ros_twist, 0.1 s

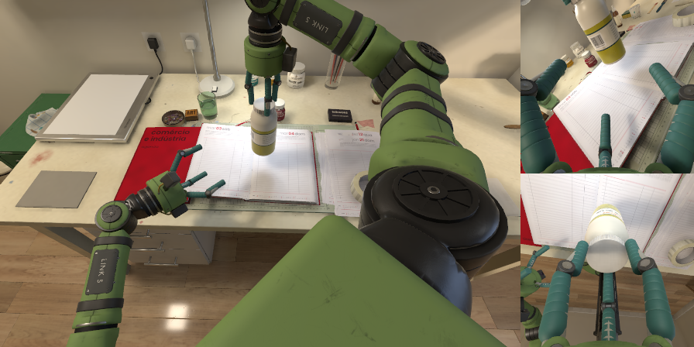R 448 -390 246, 0 -1 -100, -5 -100 1, 52. L 455 -213 140, -3 -100 -7, -100 3 0, 102. Camera 104 -51 605, 43 -41 -80, -69 -73 0

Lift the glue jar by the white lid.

right_twist: {linear: {x: -0.009, y: 0.121, z: -0.012}, angular: {x: 0.01, y: 0.00, z: 1.78}}
right_gripper: {position: 0.043}
left_twist: {linear: {x: 0.000, y: 0.000, z: 0.000}, angular: {x: 0.00, y: 0.00, z: 0.00}}
left_gripper: {position: 0.102}
